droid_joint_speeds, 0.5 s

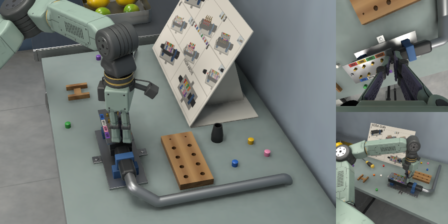R joints -46 113 74 105 64 98 -45, 662 -91 88, 0 0 -100, -33 -94 0, 8. Torso joints 582. Camera 521 -1103 905, 19 78 -60, 97 -24 0

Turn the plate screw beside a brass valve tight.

[0.07, -0.20, -0.14, 0.03, 0.13, 0.18, 1.96, 0.85, 0.002]
